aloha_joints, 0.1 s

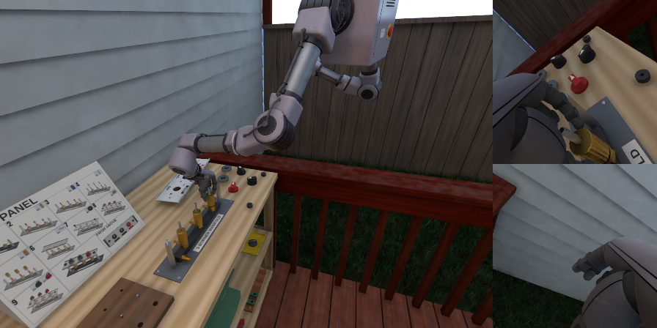R joints -13 21 129 14 -78 13, 399 -330 286, -1 0 -100, 100 0 -1, 96, tips 15 -12 123, 26 105 124, 5 106 125, -16 106 122, -40 102 103. L joints -3 38 78 77 -76 -91, 344 441 101, -1 1 -100, -26 96 1, 22, tips 15 -21 124, 23 -71 126, 5 -44 66, -12 -42 58, -27 -39 53. Torso joints 692. Base. Camera -270 991 686, 53 -69 -49, -81 -59 -4
[-0.055, 0.670, 1.364, 1.339, -1.322, -1.588, 0.23, 0.015, -0.021, 0.124, 0.023, -0.071, 0.126, 0.005, -0.044, 0.066, -0.012, -0.042, 0.058, -0.027, -0.039, 0.053, -0.230, 0.369, 2.257, 0.243, -1.358, 0.234, 1.00, 0.015, -0.012, 0.123, 0.026, 0.105, 0.124, 0.005, 0.106, 0.125, -0.016, 0.106, 0.122, -0.040, 0.102, 0.103, 0.692, 0.000, 0.000, 0.000]

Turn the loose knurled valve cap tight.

[-0.268, 0.722, 1.553, 1.309, -0.902, -1.078, 0.22, 0.015, -0.021, 0.124, 0.022, -0.072, 0.126, 0.005, -0.043, 0.073, -0.012, -0.041, 0.064, -0.027, -0.038, 0.058, -0.230, 0.367, 2.257, 0.241, -1.358, 0.233, 1.00, 0.015, -0.012, 0.123, 0.026, 0.105, 0.124, 0.005, 0.106, 0.125, -0.016, 0.106, 0.122, -0.040, 0.102, 0.103, 0.692, 0.000, 0.000, 0.000]
